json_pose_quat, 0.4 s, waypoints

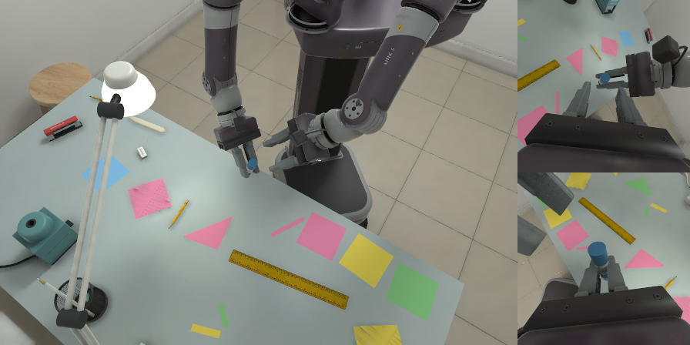R 326 -398 180, 63 17 -76, 32 -95 5, 18. L 353 -346 264, -23 -67 -71, -94 -5 34, 47. Camera 784 -468 895, -53 11 -84, 20 98 0
{"right": {"position": [0.326, -0.398, 0.180], "rotation": [0.031, -0.925, -0.161, -0.344], "gripper": 0.018}, "left": {"position": [0.353, -0.346, 0.264], "rotation": [0.356, 0.710, -0.591, 0.137], "gripper": 0.047}}

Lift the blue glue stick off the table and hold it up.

{"right": {"position": [0.329, -0.387, 0.182], "rotation": [0.041, -0.922, -0.177, -0.341], "gripper": 0.000}, "left": {"position": [0.352, -0.350, 0.264], "rotation": [0.346, 0.705, -0.601, 0.144], "gripper": 0.046}}
